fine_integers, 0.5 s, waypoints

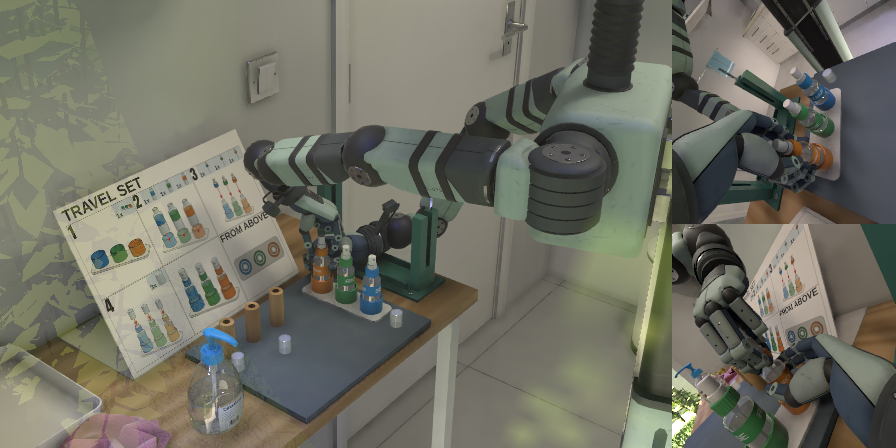R 514 -26 69, -6 100 -3, 100 6 0, 24, tips 10 21 104, 19 57 105, 2 58 105, -8 36 47. L 515 -25 102, 0 0 -100, 86 52 1, 19, tips 13 -24 104, 20 -56 105, 5 -54 105, -8 -36 47. Base. Camera -62 1332 953, 33 -81 -48, -93 -37 0
51363,-2579,6885,-11830,-12641,-11512,2388,975,2098,10396,1905,5739,10497,196,5752,10488,-828,3649,4679,51473,-2461,10214,15417,27345,90,1884,1282,-2360,10437,1979,-5638,10516,519,-5370,10510,-839,-3600,4686,0,0,0

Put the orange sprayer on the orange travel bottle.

51434,-2612,6729,-11867,-12654,-11487,942,1424,5948,8502,1728,3724,9734,419,3839,9634,-827,3652,4671,51321,-2234,10072,5478,30984,147,3275,1354,-1664,10442,1984,-6171,10510,519,-6247,10513,-838,-3389,5251,15,-10,-6
